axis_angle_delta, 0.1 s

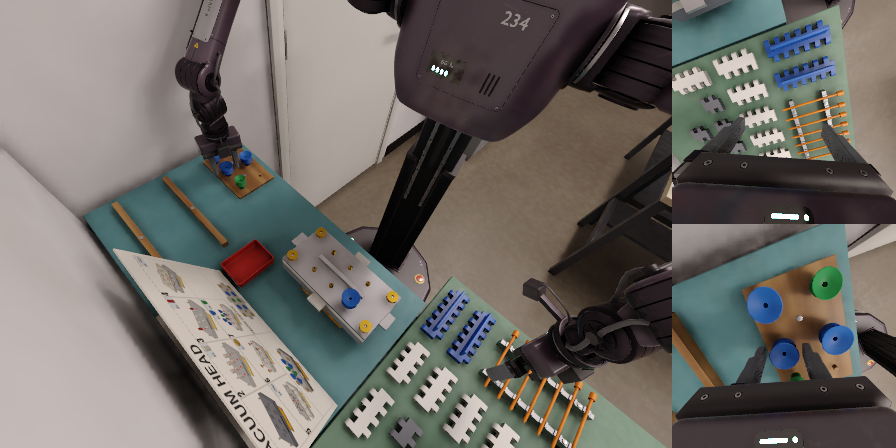R 279 -516 41, 0 0 -100, -90 43 0, 52. L 401 329 183, 0 0 -100, -82 57 0, 110. Base. Camera 690 57 740, -51 -23 -83, -53 84 9

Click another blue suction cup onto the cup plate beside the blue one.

right position: 0.0 0.0 0.0; gripper: 1.2
left position: 0.0 0.0 0.0; rotation: -0.85 0.52 -0.08 0.1
